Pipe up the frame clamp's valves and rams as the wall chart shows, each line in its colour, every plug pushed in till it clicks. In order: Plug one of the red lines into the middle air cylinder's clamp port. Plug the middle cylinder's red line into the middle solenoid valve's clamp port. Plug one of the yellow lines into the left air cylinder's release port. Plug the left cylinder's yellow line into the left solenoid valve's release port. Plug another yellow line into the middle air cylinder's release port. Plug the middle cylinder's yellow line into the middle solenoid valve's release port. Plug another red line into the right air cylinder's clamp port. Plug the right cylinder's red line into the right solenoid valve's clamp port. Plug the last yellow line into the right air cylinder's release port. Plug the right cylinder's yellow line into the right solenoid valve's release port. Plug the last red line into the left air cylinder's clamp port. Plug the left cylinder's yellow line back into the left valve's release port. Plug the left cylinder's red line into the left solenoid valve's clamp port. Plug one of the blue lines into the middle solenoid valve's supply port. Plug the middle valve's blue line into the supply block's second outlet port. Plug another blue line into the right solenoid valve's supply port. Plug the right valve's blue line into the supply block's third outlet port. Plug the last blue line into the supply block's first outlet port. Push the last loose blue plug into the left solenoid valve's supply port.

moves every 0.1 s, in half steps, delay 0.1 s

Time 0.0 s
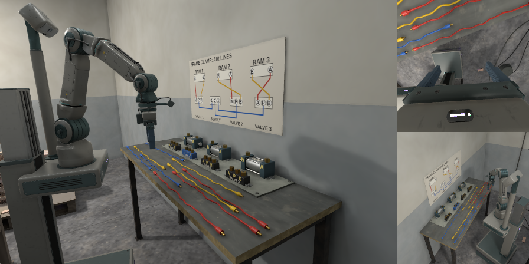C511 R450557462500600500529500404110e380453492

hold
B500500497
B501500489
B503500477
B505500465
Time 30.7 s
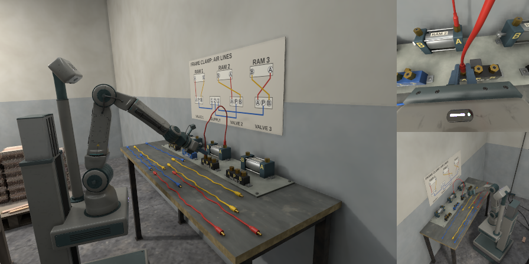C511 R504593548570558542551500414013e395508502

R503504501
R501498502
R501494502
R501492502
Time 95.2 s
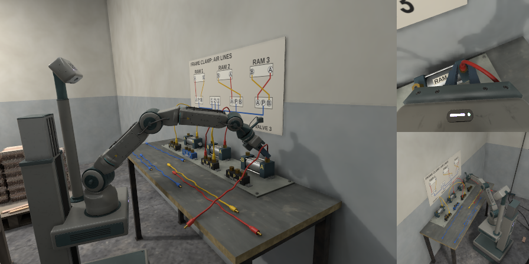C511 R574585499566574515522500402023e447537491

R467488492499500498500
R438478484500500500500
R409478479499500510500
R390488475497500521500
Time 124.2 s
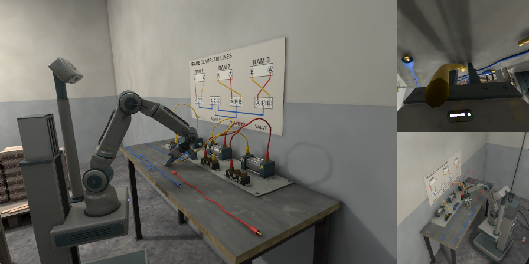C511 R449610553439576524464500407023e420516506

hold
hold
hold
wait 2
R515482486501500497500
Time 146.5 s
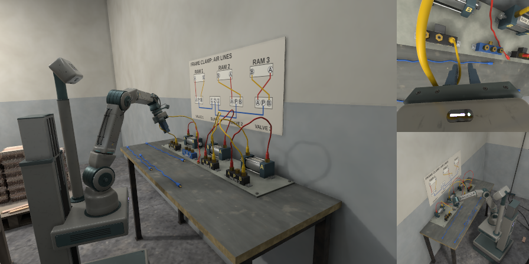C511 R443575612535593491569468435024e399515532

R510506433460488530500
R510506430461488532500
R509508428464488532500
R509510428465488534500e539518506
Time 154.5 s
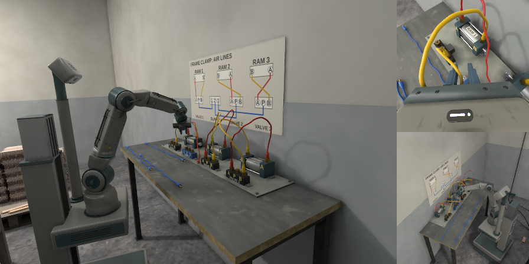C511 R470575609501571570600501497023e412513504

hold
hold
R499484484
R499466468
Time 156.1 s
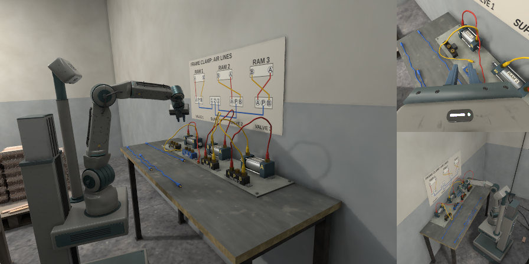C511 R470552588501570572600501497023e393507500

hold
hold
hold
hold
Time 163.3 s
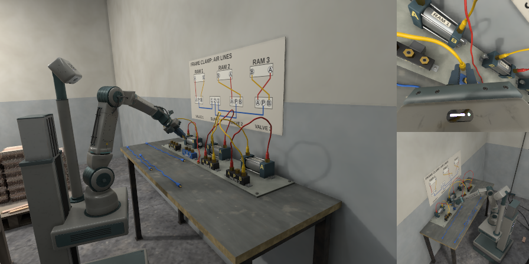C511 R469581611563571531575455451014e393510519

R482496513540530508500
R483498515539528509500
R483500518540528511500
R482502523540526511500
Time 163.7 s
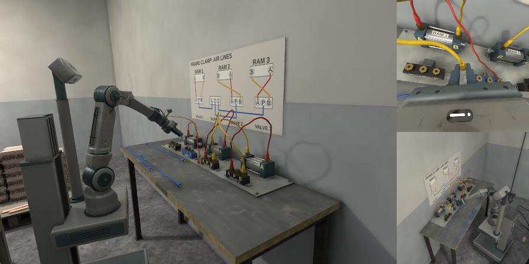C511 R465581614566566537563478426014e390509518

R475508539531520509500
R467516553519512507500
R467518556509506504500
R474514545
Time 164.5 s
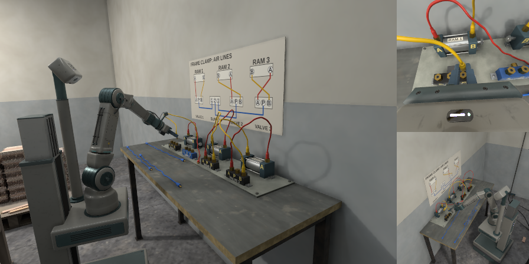C511 R456585628568561541551502414014e392512527

hold
hold
hold
R493512500
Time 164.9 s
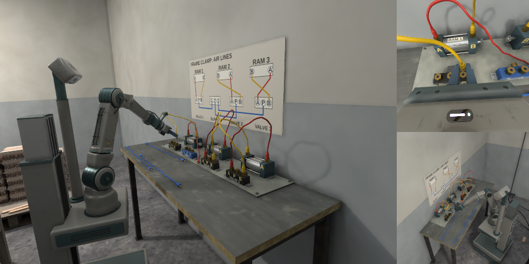C511 R456585628568561541551502414014e392512527

R487524499
R490526499
R497522499
R501518502
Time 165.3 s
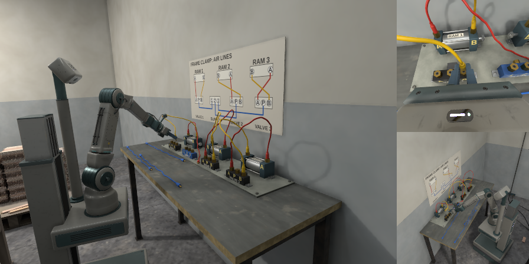C511 R454588628568561541551502414014e392512528

R503514501
R502510499
R500508500
hold
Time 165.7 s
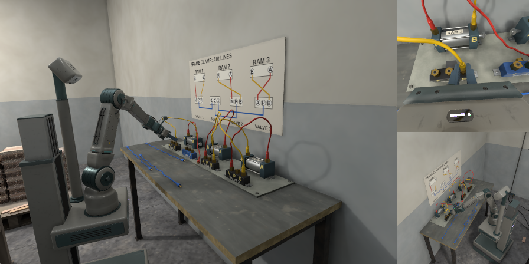C511 R454592628568561541551502414014e392513530

hold
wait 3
R499510498
R499518498
R499524498
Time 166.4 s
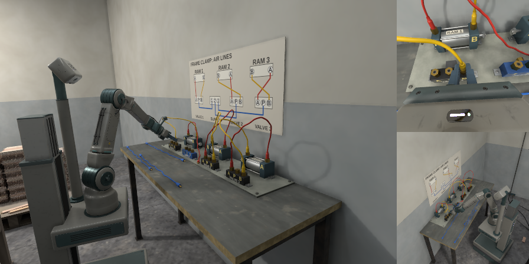C511 R454592628568560542551502414014e392513530

R499526498
R499526498
R500528500
R500522500
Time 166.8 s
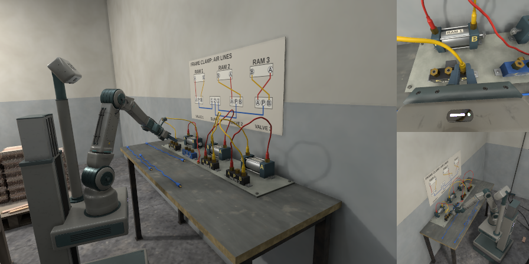C511 R454593628569559542551502414014e392513531

R500514500
R500508500
R499504498
hold
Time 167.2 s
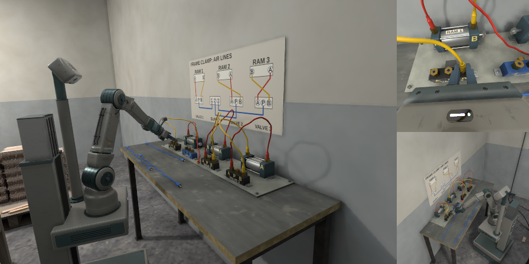C511 R454593628568560542551502414014e393513530

hold
hold
R500504500498500504500
R498506501496500505500
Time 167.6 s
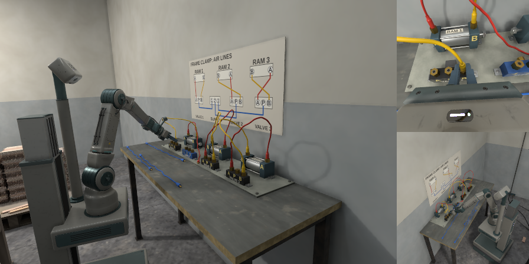C511 R454593628568561541551502414014e393513530

R498508501
R500512500497500502500
R500518500
R500524500
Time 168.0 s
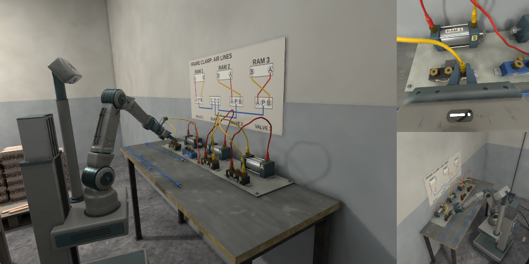C511 R454593628567562540551501414014e393513531

R500528500
R500530500
R500522500
R500514500
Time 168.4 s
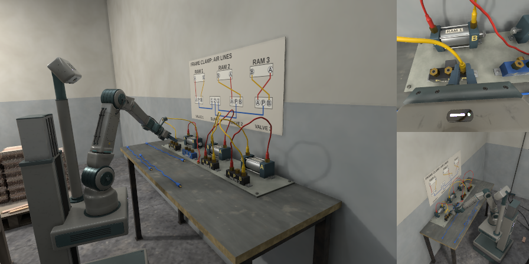C511 R454593628568561541551501414014e393513531

R500508500
R500502500
R500502500499500503500
hold
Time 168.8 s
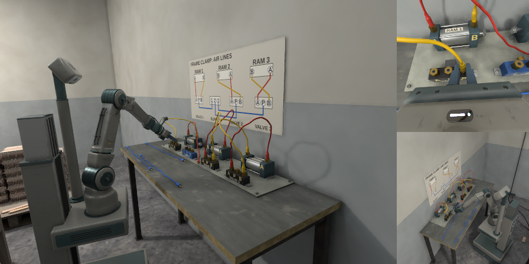C511 R454593628567563540551501414014e393513531

hold
hold
R500502500497500502500
R499504503496500505500
R501506502496500505500
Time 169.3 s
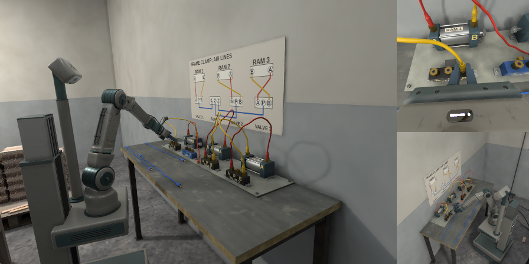C511 R454593628566564539551500414014e393513531

R501510502
R500516500
R500522500
R500528500
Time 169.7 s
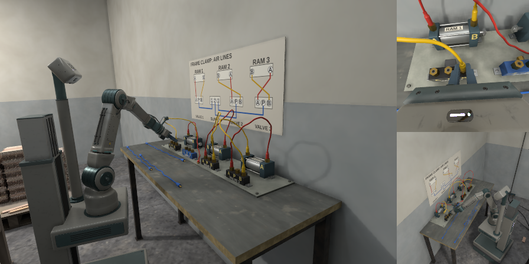C511 R454593628566565539551500414014e394513531

R501530502
R501520502
R500504500
R500498500
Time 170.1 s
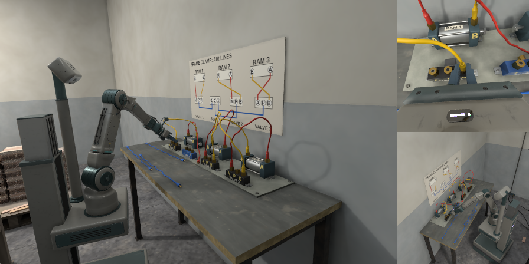C511 R454594628565565539551500414014e394514532

R500492500
hold
hold
hold
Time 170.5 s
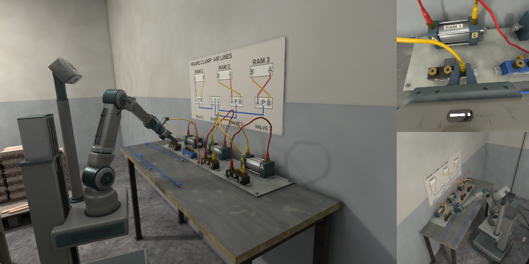C511 R455594628564567538551500414014e394514531

R499498498500500500500
hold
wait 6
R500500500500500500510
hold
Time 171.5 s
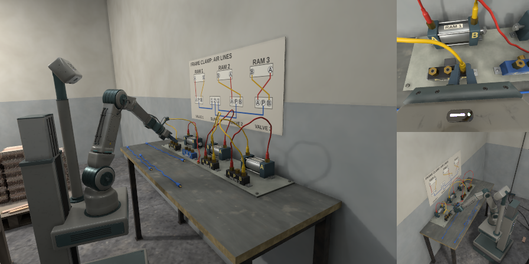C511 R455594628564567538551500414014e394514531

hold
R499500498
hold
R485490491502500499500
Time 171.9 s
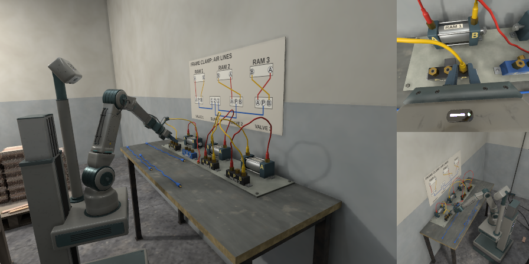C511 R455594628564567538551500414024e394514531

R461474479501500497500
R437460467494498499500
R422456454482494502500
R431458442468492506500
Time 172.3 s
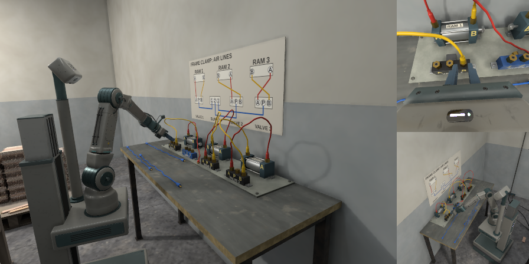C511 R447589624565566538551498414024e389511525

R450462435460488508500
R484474430456486513500
R523486427455484514500
R551496430456482516500
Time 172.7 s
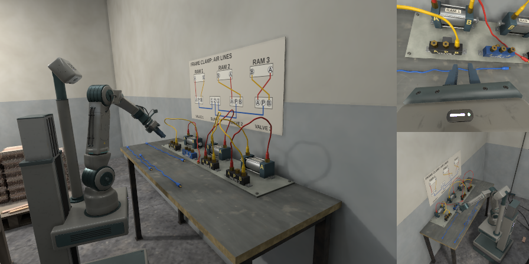C511 R436581611559577524559479422024e383508515

R566502435457482518500
R571506439457482518500
R571506444460480518500
R571506444462480522500
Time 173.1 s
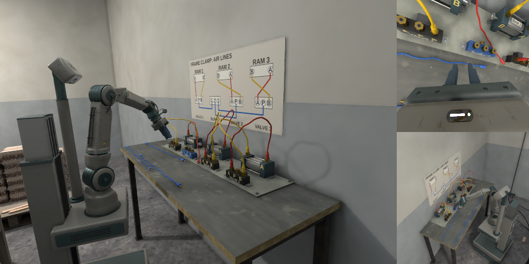C511 R449581597547588504572465440024e387508515

R571506444463480523500
R569506445464478525500
R569506445465478524500
R569510445467478526500
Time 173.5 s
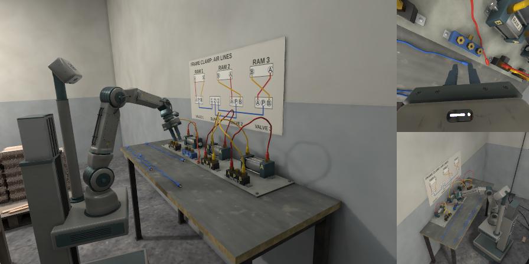C511 R464582585532594485586465463024e398511521

R570514447468478527500
R568520446470480531500
R566526447471480532500
R562536452474480530500
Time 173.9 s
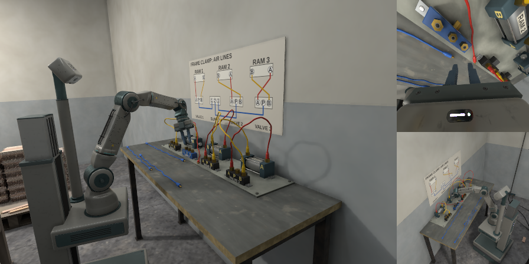C511 R479585573516593467596478485024e412518527

R555544456478484528500
R548544463485488521500
R537544472491492513500
R523530483
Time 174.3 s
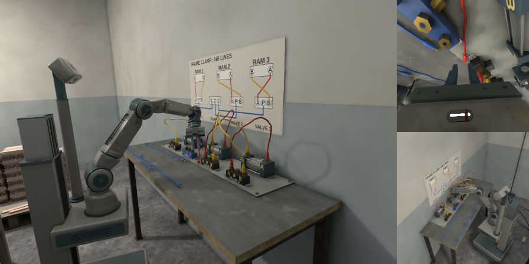C511 R492594564502588453600498499024e427527532

hold
hold
hold
R500500500
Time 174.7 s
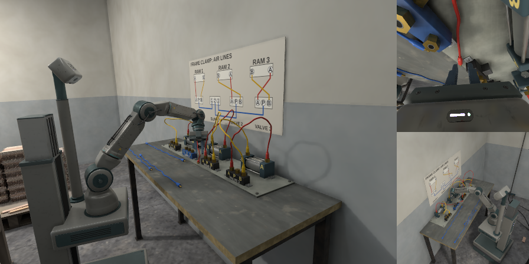C511 R495598561501588452600500501024e430530532

R500504496500502500497
R497516483500504500500
R494528471500508500500
R494534468500508500500
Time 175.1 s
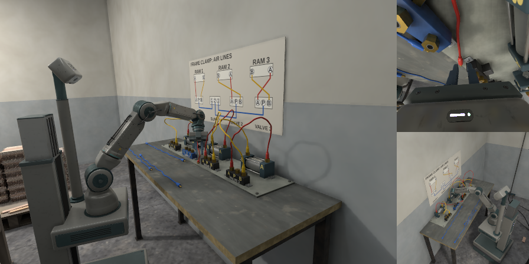C511 R494600560500588452600499499021e429529531

R496534474
R498526482
R498518489
R500510496
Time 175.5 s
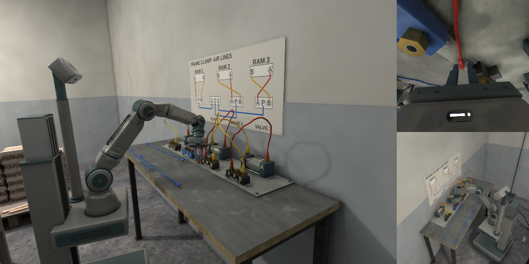C511 R493606554498587452600500496021e429528529

hold
hold
hold
R498502497
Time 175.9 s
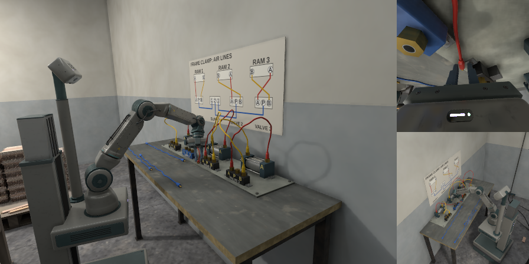C511 R493607554499588452600499496021e429528529

R494498499
R489498497
R486498500
R484498501
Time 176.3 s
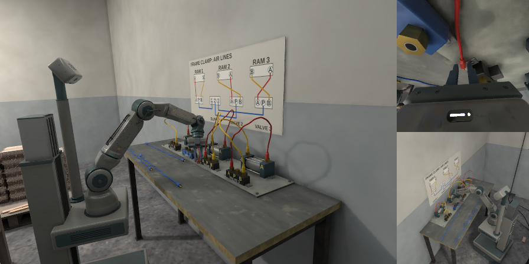C511 R492606554499588452600499496021e428527529

R487500501
R494504501
R500510500
R502510499
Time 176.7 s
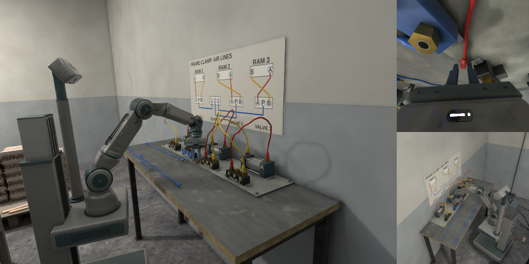C511 R490607554499588452600499496021e427526528

R502508499
R502510499
R502512499
R502514499
hold
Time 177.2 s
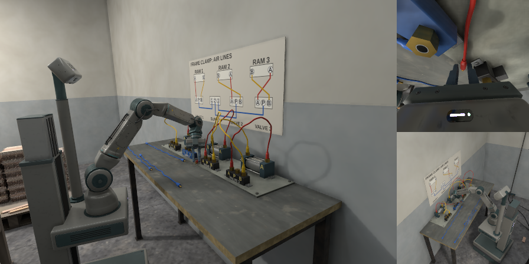C511 R490607554499587451600499496020e427526529

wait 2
R502512499499500503503
R502508499
R504494502
R506478510
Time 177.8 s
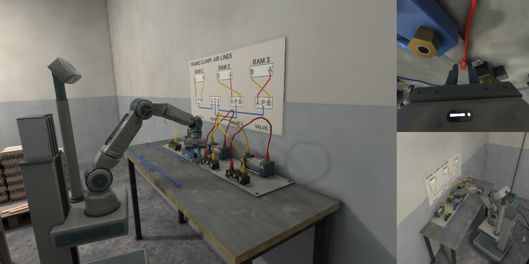C511 R490607554499587451600499496022e427527529

R510464534
R514462557
R517476560
R514488548
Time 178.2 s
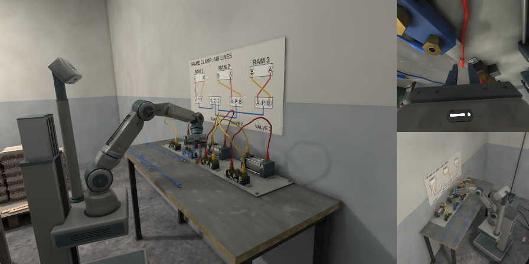C511 R492601561498587451600500496023e429529532

R508494528
hold
R500500500
hold
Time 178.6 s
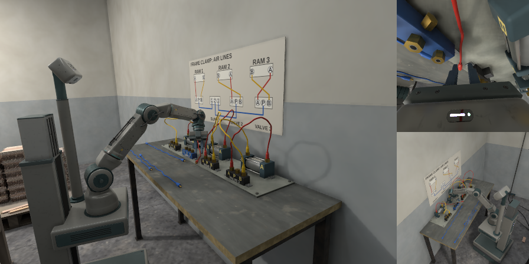C511 R494599568498587451600500496023e432533537

R498502497500502500497
R496506482
R494512464502504499500
R492516453502506499500
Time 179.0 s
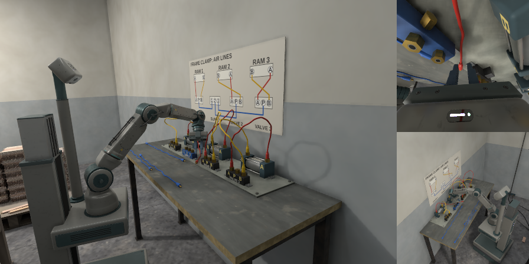C511 R493600566498587451600500495020e431533536

R491518451500506500500
R492522460
R495524470
R497522483
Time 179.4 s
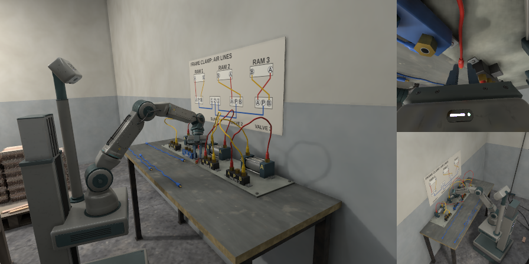C511 R492604557496587451600499491020e429528530

R499516491
R500508496
hold
hold
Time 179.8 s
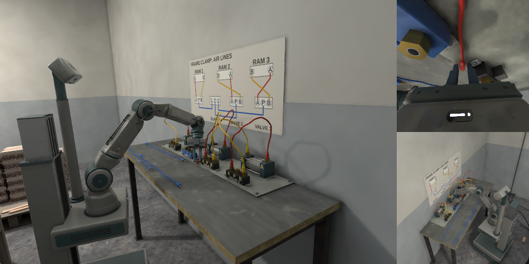C511 R491607554497587452600499492020e429528529

R493502497
R487502499
R483500499
R484500501
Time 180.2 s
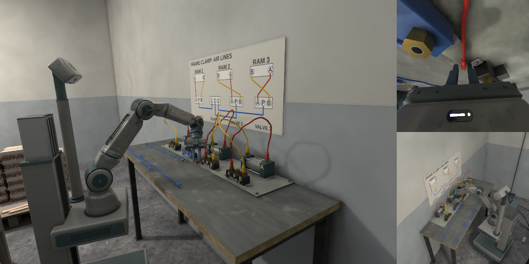C511 R490607554497587452600499491020e428527529

R492502503
R500508500
R503510501
R502508499
